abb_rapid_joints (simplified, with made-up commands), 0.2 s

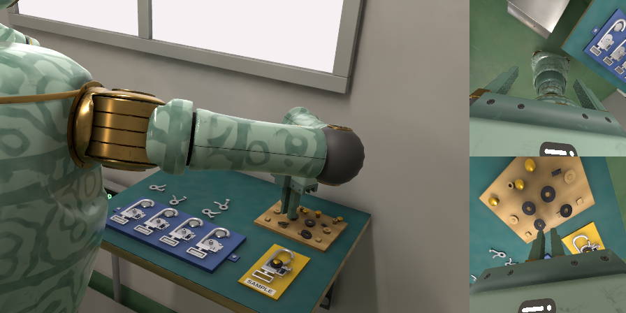R joints 75 71 -80 90 113 -94 90, 460 -459 63, -3 3 -100, -69 -73 0, 13. L joints 128 29 -113 135 126 -79 121, 318 99 199, 0 0 -100, 1 -100 0, 110. Torso joints 305. Camera -477 -493 629, 89 16 -42, 21 -98 6
T_ROB_R: MoveAbsJ [74.8,71.2,-80.0,89.7,113.2,-94.3,90.0], v10, fine, tool0;
T_ROB_R: g_MoveTo 12.8;
T_ROB_L: MoveAbsJ [128.0,28.7,-113.3,134.9,126.1,-78.8,120.7], v10, fine, tool0;
T_ROB_L: g_MoveTo 110.0;
Set_torso [304.8];

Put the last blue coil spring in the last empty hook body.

T_ROB_R: MoveAbsJ [79.3,70.9,-85.4,84.8,114.2,-91.3,103.9], v150, fine, tool0;
T_ROB_L: MoveAbsJ [128.0,28.7,-113.3,134.9,126.1,-78.9,120.7], v10, fine, tool0;
